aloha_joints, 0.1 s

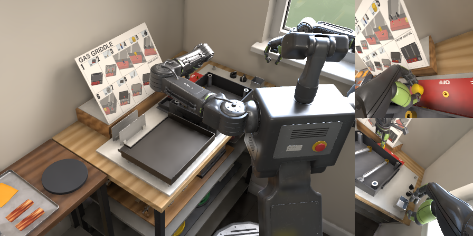R joints 109 41 -101 91 101 -55 5, 552 -117 1084, 0 0 -100, 70 71 0, 22, tips 15 28 124, 23 65 126, 7 66 125, -10 40 66, -21 39 59. L joints 93 44 -97 92 59 -104 121, 542 322 978, 3 0 -100, -24 -97 -1, 23, tips 15 -27 124, 23 -65 125, 6 -66 125, -10 -43 56, -22 -42 51. Torso joints 429. Base. Camera -820 523 1929, 76 -11 -64, -12 -99 2
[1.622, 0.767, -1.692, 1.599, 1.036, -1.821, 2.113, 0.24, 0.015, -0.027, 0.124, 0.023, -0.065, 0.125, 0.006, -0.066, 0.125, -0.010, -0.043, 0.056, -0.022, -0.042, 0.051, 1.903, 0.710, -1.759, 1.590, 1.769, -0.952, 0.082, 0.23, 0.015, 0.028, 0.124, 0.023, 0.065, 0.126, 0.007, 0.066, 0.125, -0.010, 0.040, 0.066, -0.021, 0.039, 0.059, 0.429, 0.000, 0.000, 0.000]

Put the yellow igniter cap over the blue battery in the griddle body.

[1.619, 0.767, -1.694, 1.599, 1.035, -1.818, 2.114, 0.09, 0.014, -0.041, 0.121, 0.022, -0.058, 0.124, 0.007, -0.059, 0.123, -0.010, -0.043, 0.056, -0.022, -0.042, 0.051, 1.903, 0.709, -1.759, 1.590, 1.769, -0.952, 0.083, 0.23, 0.015, 0.028, 0.124, 0.023, 0.065, 0.126, 0.007, 0.066, 0.125, -0.010, 0.040, 0.066, -0.021, 0.039, 0.059, 0.429, 0.000, 0.000, -0.001]
